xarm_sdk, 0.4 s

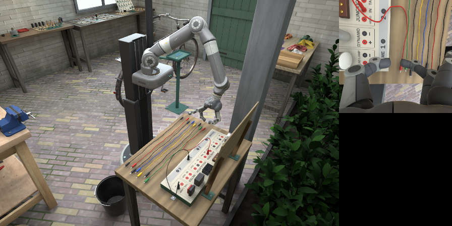R 563 -68 125, -10 -36 -93, -99 8 7, 22, tips 0 -23 157, 30 125 157, 0 22 160, -30 124 157. Base. Camera 973 -1177 1039, -43 68 -59, 84 54 1
arm.set_servo_cartesian([563.1, -68.4, 124.7, 175.4, -21.2, -93.1])
arm.set_gripper_position(121)
arm.move_thumb(0.0, -23.4, 157.4)
arm.move_index(30.3, 124.9, 156.8)
arm.move_middle(0.0, 21.6, 160.1)
arm.move_ring(-30.3, 124.3, 157.2)
base.move(0.0, 0.0, 0.0)

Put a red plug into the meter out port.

arm.set_servo_cartesian([535.8, -12.2, 66.5, 171.7, -28.1, -86.4])
arm.set_gripper_position(122)
arm.move_thumb(0.0, -23.7, 157.4)
arm.move_index(30.3, 124.8, 156.4)
arm.move_middle(0.0, 21.7, 160.0)
arm.move_ring(-30.3, 124.6, 156.9)
